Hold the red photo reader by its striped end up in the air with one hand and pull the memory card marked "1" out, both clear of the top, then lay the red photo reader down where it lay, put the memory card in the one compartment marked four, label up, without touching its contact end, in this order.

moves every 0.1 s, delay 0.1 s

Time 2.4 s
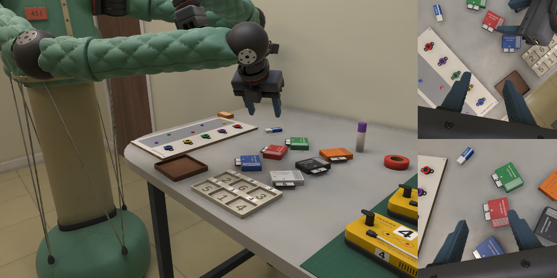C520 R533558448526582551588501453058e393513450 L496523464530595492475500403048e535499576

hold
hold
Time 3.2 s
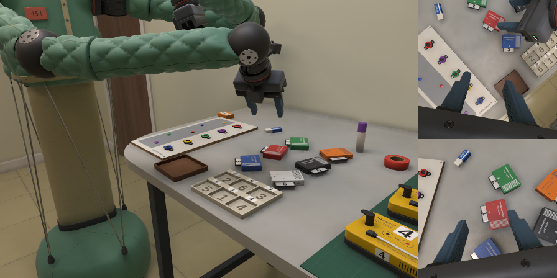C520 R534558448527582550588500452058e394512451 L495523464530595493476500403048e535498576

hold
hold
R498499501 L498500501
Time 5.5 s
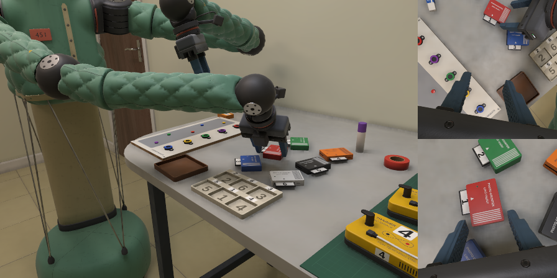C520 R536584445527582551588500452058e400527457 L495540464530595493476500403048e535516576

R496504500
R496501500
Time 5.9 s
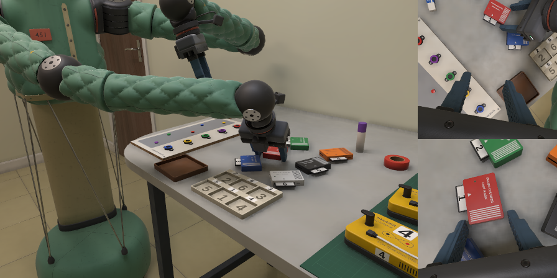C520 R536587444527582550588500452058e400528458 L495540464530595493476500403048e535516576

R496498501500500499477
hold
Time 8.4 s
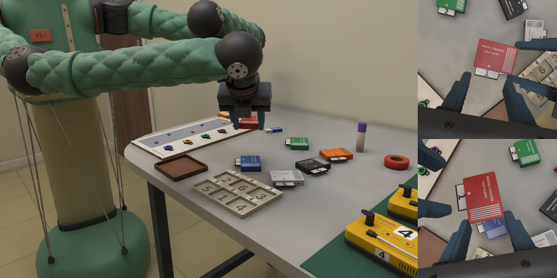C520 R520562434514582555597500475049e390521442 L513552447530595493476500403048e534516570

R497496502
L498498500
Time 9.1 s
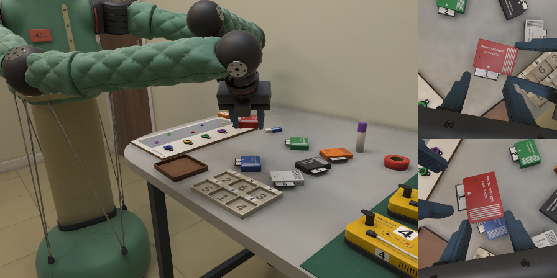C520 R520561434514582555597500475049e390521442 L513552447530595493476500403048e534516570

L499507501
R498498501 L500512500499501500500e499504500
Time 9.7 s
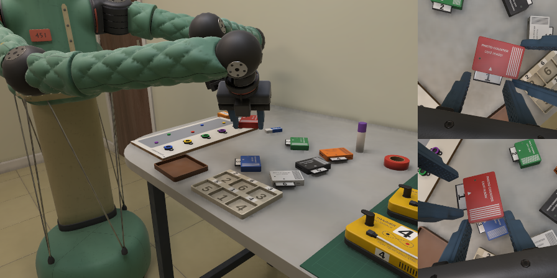C520 R520561434514582555597500475049e390521442 L514559447530595492475499403048e534517572

L499505500
L499503500
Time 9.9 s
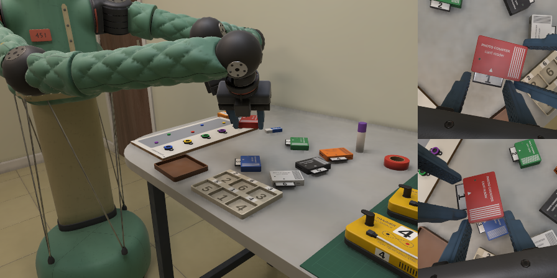C520 R520561434514582555597500475049e390521442 L514561447530595492475499403048e534518572

hold
hold
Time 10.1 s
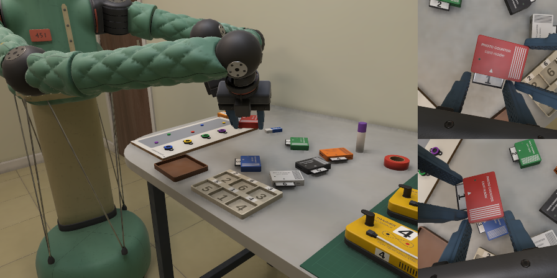C520 R520561434514582555597500475049e390521442 L514562447530595492475499403048e534519572

L499498501500501500481
hold
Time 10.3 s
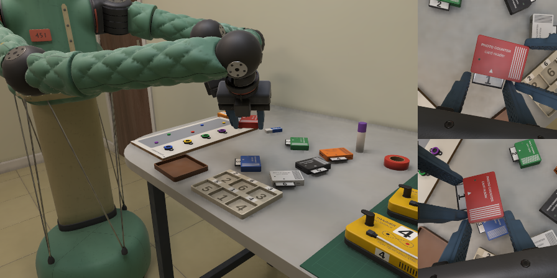C520 R520561434514582555597500475049e390521442 L514562447530595492475499403048e534519572

hold
hold
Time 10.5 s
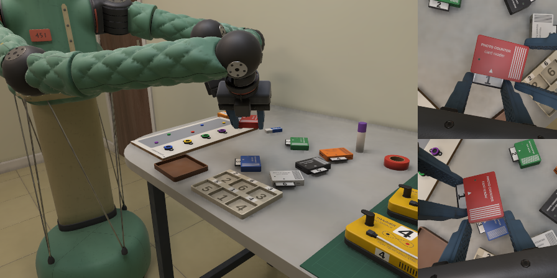C520 R520561434514582555597500475049e390521442 L514562447530595491474499403042e534519572

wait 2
L496498501
L494498502
L491498502
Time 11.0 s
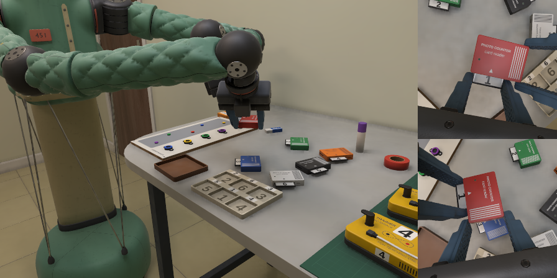C520 R519561434514582555597500475049e390521442 L514562447530595491475499403042e534519572

L487498503
L483498505
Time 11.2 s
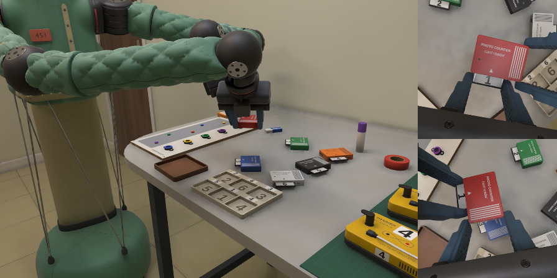C520 R519561435513582556597500477049e390521442 L513562448530595491475499403042e534519572

R501497499500502499500 L479498506
R502497499 L474498507
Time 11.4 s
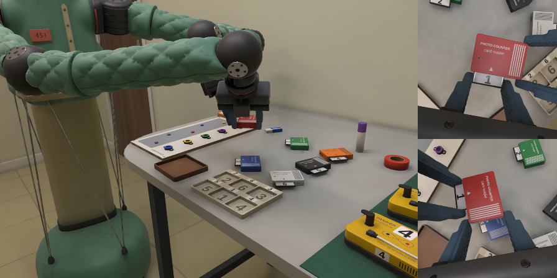C520 R519562435512582556598501478049e390521442 L511562448531595491476499403043e534519572

L477498507
L481499505
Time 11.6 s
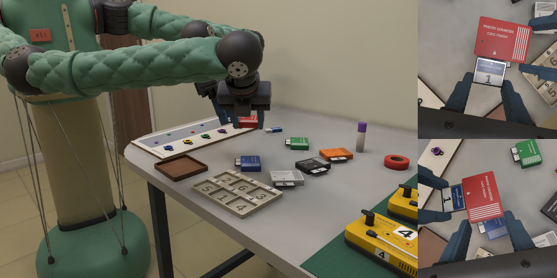C520 R520561434514582556597500476049e390521442 L506562449530595491474499403042e533520572

L486498503
L492498502
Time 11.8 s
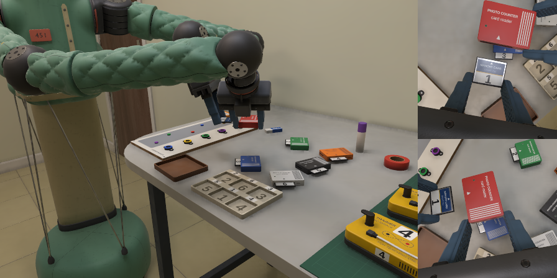C520 R520561434514582556597500476049e390521442 L502562450530595491474499403042e533521571

hold
hold
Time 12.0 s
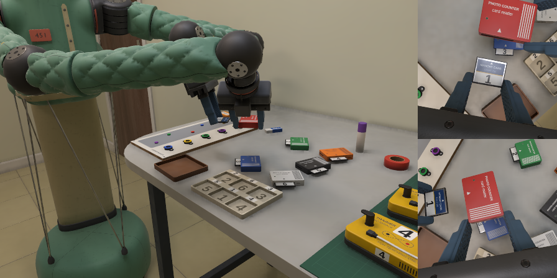C520 R520561434514582556597500476049e390521442 L500562451530595491474499403042e533521571

hold
R502503503500502500500 L501497501
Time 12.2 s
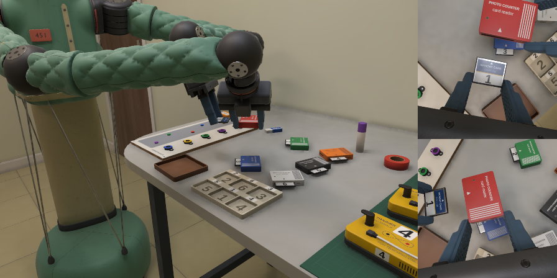C520 R520561434514582556597500476049e390521442 L501562451530595491474499403042e533521571

R508510506500505500500 L503496503
R516521512500509500500 L508495506e502496506
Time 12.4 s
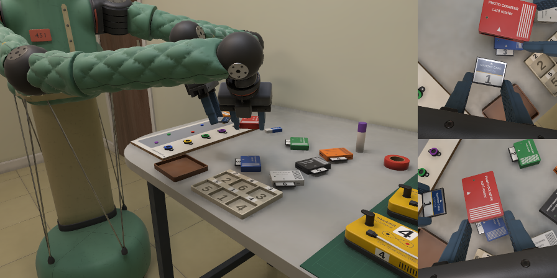C520 R521563435515582555596500474049e390521443 L501562451530595491474499403042e533521571

R522528516500512499500 L512494508e503494509
R525533518500513499500 L515493509
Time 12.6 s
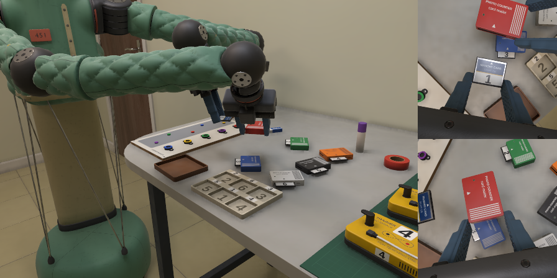C520 R525568437519582554594501467049e392522445 L503561452530595491474499403042e534520573

R523533516500512499500 L514493508
R516530512499509500500 L514492508
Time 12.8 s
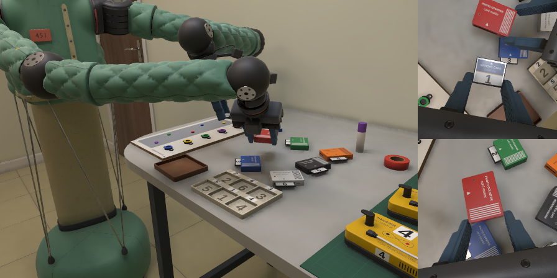C520 R531575441524582553591500458049e395525449 L507560454530595491474499403042e534518576

R508526508499506500500 L515492509
R502517504 L514493508
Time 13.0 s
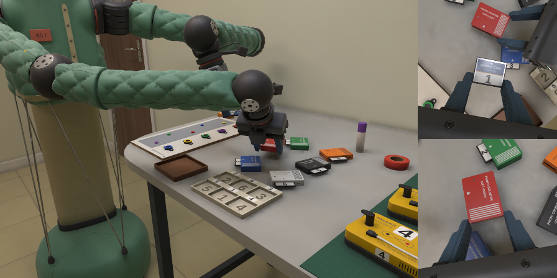C520 R534582443526582551588500453049e398527454 L510559456530595491474499403042e535517578

R498510502 L513493508
R497503502 L509494506
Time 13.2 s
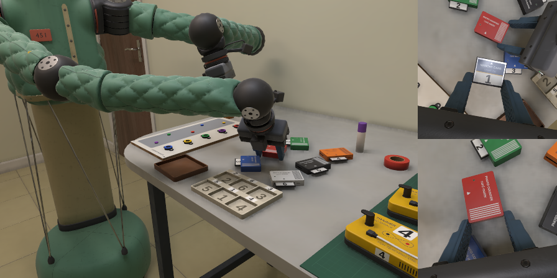C520 R535586443527582550588500452049e399528456 L513558457529595491474499403042e535516581

R497500502500501500510 L505496504
L502497502
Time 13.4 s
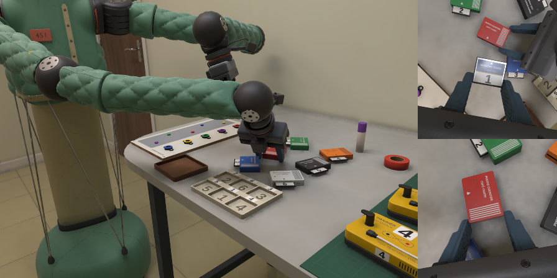C520 R535587443527582550588500452049e399528456 L515557459530595491474499403042e536515583

hold
hold
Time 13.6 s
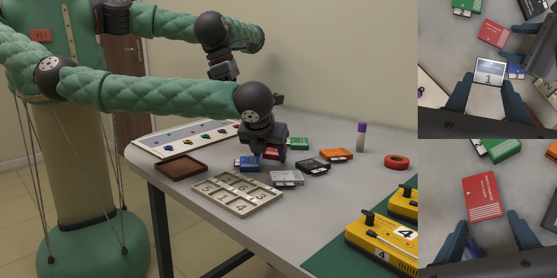C520 R535587443528582550587500451059e399529456 L516557459530595491474499403042e536515584

L499498501
hold
hold
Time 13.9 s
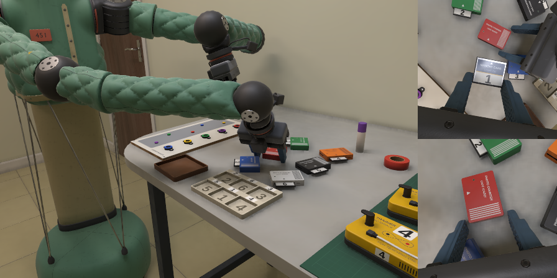C520 R535587443528582550587500451059e399529456 L516557459530595491474499403042e536515584

hold
R497494502
R496490501
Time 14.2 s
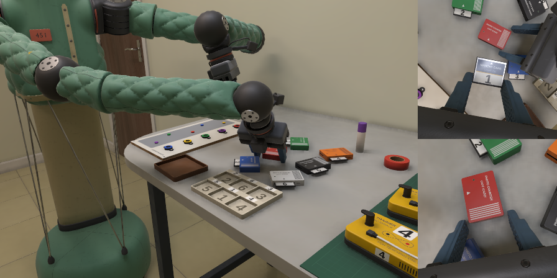C520 R535587443528582550587500451059e399529456 L516557459530595491474499403042e536515584

R493484499
R489480496500500499521
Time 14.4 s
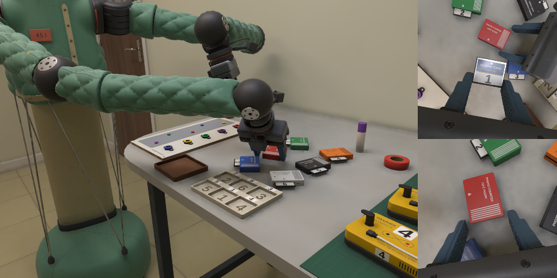C520 R535585443527582550587500451059e398528455 L516557459530595491474499403042e536515584

R480479491
R471480486e482507483 L498498500
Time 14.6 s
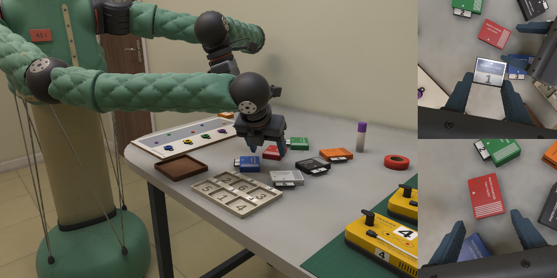C520 R532581442528582550587500451077e395529452 L516557459530595491474499403042e536515584

R464482482
R462483482
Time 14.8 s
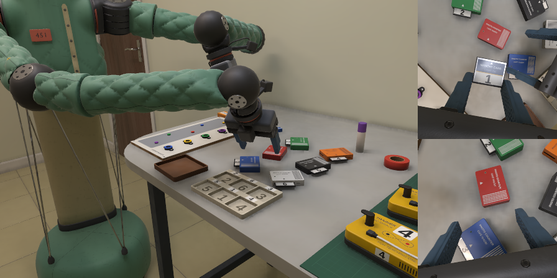C520 R526578438528582550587499451080e389532446 L516557459530595491474499403042e536515584

R460483481 L499499499500499500500
R460483481 L498499496500498500500
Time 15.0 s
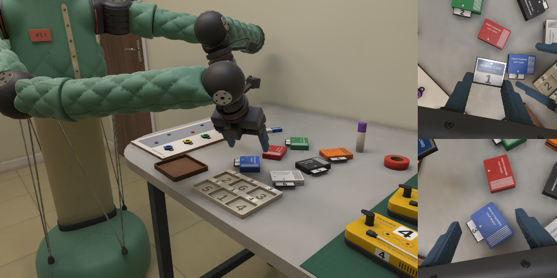C520 R518574434528582550587499451080e380534439 L516557459530595492475499403042e536515584

R459483480 L497501486500494501500
R459483480 L496504474499490503500
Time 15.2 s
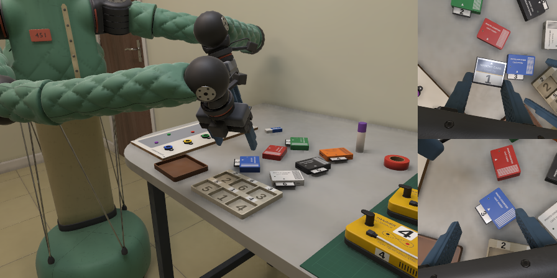C520 R510571430528582550587499451080e372536433 L516557458530595492477499403042e536515583

R460484480 L494507461499487504500e491513456
R459484479 L492509453499484505500
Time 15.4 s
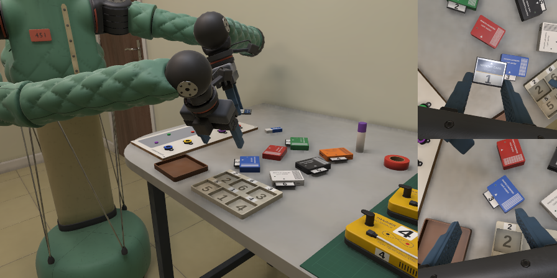C520 R502568426529582550587499451080e365537428 L515559451527596494485498401042e535517577

R460483480e475503488 L491509449499482505500
R460483480 L492510448498481506500
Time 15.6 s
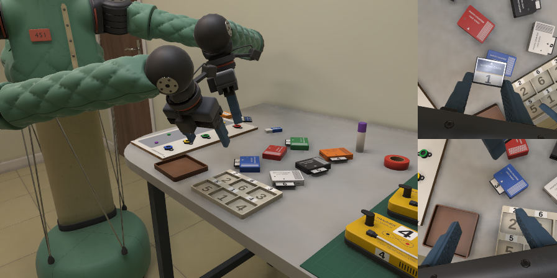C520 R494565421528582550587499451080e357537424 L514561441524597497497498400042e533520567

R460483482 L492509448498481506500
R460483482 L492509450498482505500
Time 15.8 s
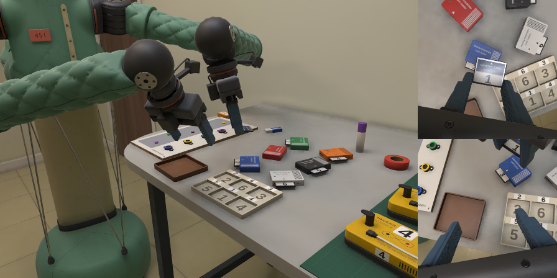C520 R486562417528582550587499451080e350538421 L513564429520598499511497401042e529523555

R459482481 L492509449498481505500e474510445
R460483480 L492509449498481505500e472508446
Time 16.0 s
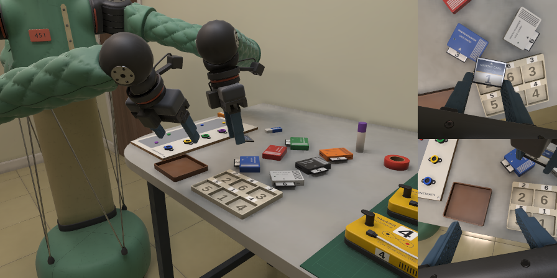C520 R477559413528582550587499451080e342538417 L511566418516599501525497403042e525526545

R461484481 L492508449498482505500e469508446
R461484481 L492509449498482505500e467505446
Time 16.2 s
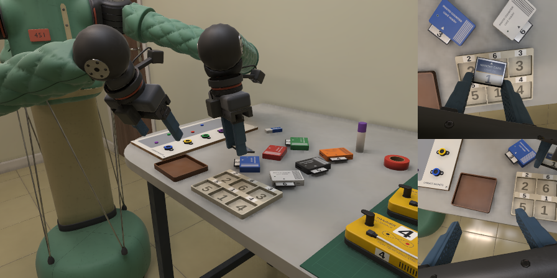C520 R469555408528582550587499451080e335537415 L510568407511599502538498408042e520527534

R462483481 L492509450498482505500
R465485483 L493508455498484504500
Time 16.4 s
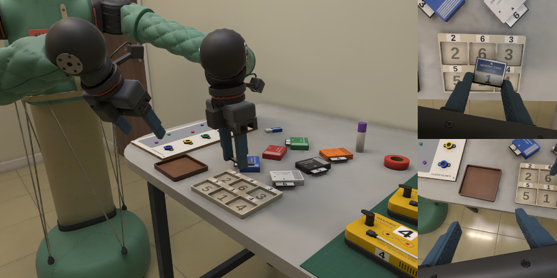C520 R461552404529582550587499451080e328537412 L508571396507600503551499414042e514528524

R473489488 L494505466498488503500
R482492492 L496502478498492502500
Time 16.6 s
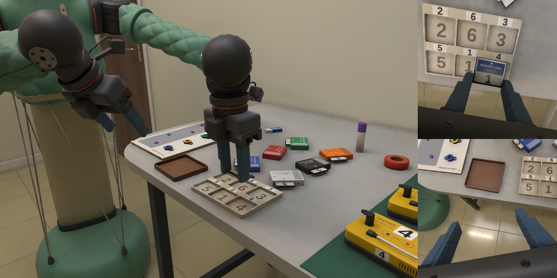C520 R454550400528582550587499451080e322536411 L507573387503600502560500420042e507528515

R491494497 L499500490499496501500
hold
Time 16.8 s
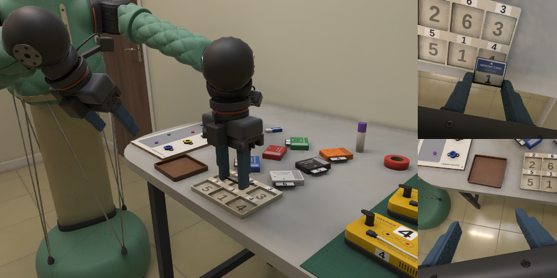C520 R451549398528582550587500451080e319535410 L507573383502600502564500423042e504528510

hold
hold
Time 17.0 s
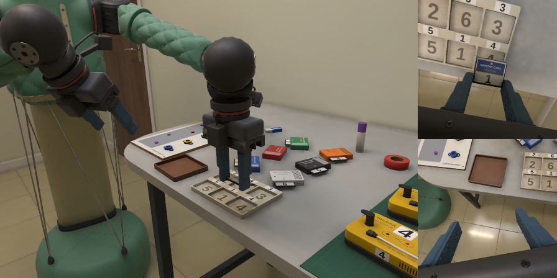C520 R451548398528582550587500451080e319535409 L507573383502600502564500423042e503528509

R499499501 L498498500
hold
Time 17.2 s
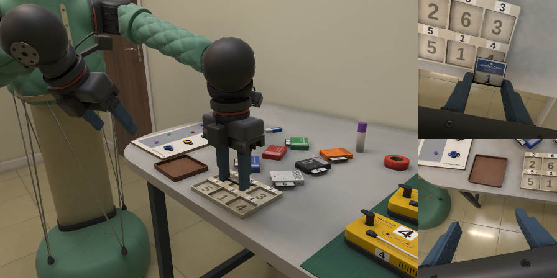C520 R451548398528582550587500451080e319535409 L507573383502600501564500423042e503528509

hold
hold
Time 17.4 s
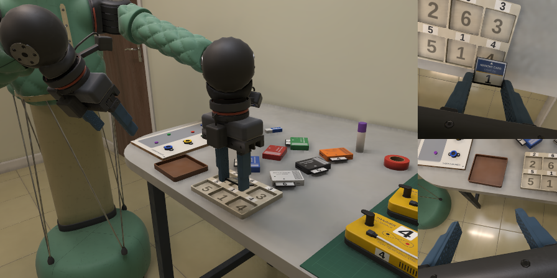C520 R451549398528582550587500451080e319535410 L507573383502600502564500423042e503528509

hold
L500502501
R499499501 L500507501
L500513502
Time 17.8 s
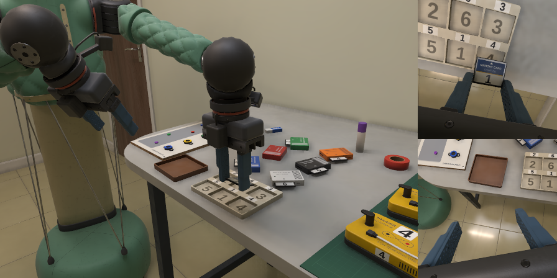C520 R451548399528582550587500451080e319535410 L507574383502600501564500423042e503528509

R499499501 L500516502499499500500
L500516502
